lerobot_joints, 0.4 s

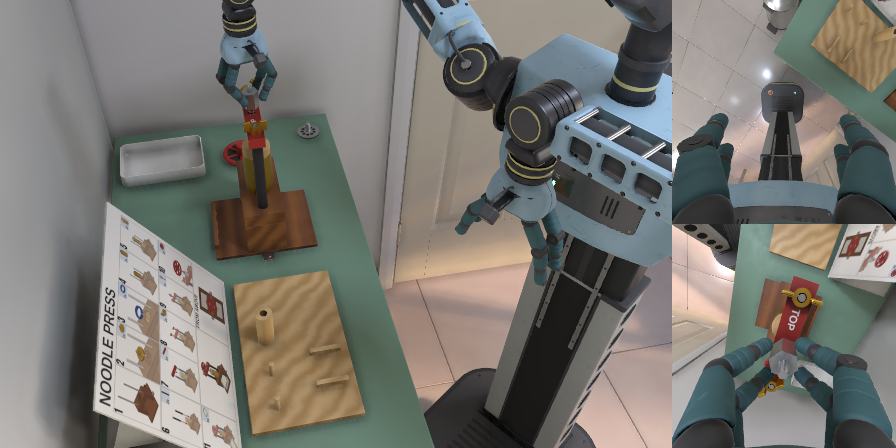R joints 45 122 -52 93 112 -89 -6, 260 -618 361, -3 1 -100, 96 -27 -3, 22, tips 19 -19 131, 19 19 131, -19 19 131, -19 -19 131. L joints 123 18 -88 115 -57 87 7, 286 -13 412, 0 0 -100, 0 -100 0, 112, tips 19 66 131, 19 -66 131, -19 -66 131, -19 66 131. Torso joints 842. Base. Camera 906 263 1083, -50 -50 -71, -71 70 1
{"right_j1.pos": 44.8, "right_j2.pos": 122.2, "right_j3.pos": -51.8, "right_j4.pos": 92.9, "right_j5.pos": 112.1, "right_j6.pos": -88.5, "right_j7.pos": -6.3, "right_grip.pos": 20, "right_thumb_x.pos": 18.6, "right_thumb_y.pos": -19.0, "right_thumb_z.pos": 131.4, "right_index_x.pos": 18.6, "right_index_y.pos": 19.2, "right_index_z.pos": 131.2, "right_middle_x.pos": -18.6, "right_middle_y.pos": 19.3, "right_middle_z.pos": 131.0, "right_ring_x.pos": -18.6, "right_ring_y.pos": -19.2, "right_ring_z.pos": 131.3, "left_j1.pos": 122.6, "left_j2.pos": 18.0, "left_j3.pos": -88.5, "left_j4.pos": 115.2, "left_j5.pos": -57.0, "left_j6.pos": 87.2, "left_j7.pos": 6.9, "left_grip.pos": 100, "left_thumb_x.pos": 18.6, "left_thumb_y.pos": 66.1, "left_thumb_z.pos": 131.0, "left_index_x.pos": 18.6, "left_index_y.pos": -66.1, "left_index_z.pos": 131.0, "left_middle_x.pos": -18.6, "left_middle_y.pos": -66.1, "left_middle_z.pos": 131.0, "left_ring_x.pos": -18.6, "left_ring_y.pos": 66.2, "left_ring_z.pos": 131.0, "t1.pos": 841.8, "forward.pos": 0.0, "left.pos": 0.0, "turn_left.pos": 0.0}

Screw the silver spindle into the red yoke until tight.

{"right_j1.pos": 51.2, "right_j2.pos": 119.5, "right_j3.pos": -53.5, "right_j4.pos": 92.8, "right_j5.pos": 108.1, "right_j6.pos": -92.5, "right_j7.pos": -63.1, "right_grip.pos": 9, "right_thumb_x.pos": 18.6, "right_thumb_y.pos": -13.0, "right_thumb_z.pos": 131.4, "right_index_x.pos": 18.6, "right_index_y.pos": 14.2, "right_index_z.pos": 131.2, "right_middle_x.pos": -18.6, "right_middle_y.pos": 14.3, "right_middle_z.pos": 131.0, "right_ring_x.pos": -18.6, "right_ring_y.pos": -13.3, "right_ring_z.pos": 131.3, "left_j1.pos": 122.6, "left_j2.pos": 18.0, "left_j3.pos": -88.5, "left_j4.pos": 115.2, "left_j5.pos": -57.0, "left_j6.pos": 87.3, "left_j7.pos": 6.9, "left_grip.pos": 100, "left_thumb_x.pos": 18.6, "left_thumb_y.pos": 66.1, "left_thumb_z.pos": 131.0, "left_index_x.pos": 18.6, "left_index_y.pos": -66.1, "left_index_z.pos": 131.0, "left_middle_x.pos": -18.6, "left_middle_y.pos": -66.1, "left_middle_z.pos": 131.0, "left_ring_x.pos": -18.6, "left_ring_y.pos": 66.2, "left_ring_z.pos": 131.0, "t1.pos": 841.8, "forward.pos": 0.0, "left.pos": -0.1, "turn_left.pos": 0.0}
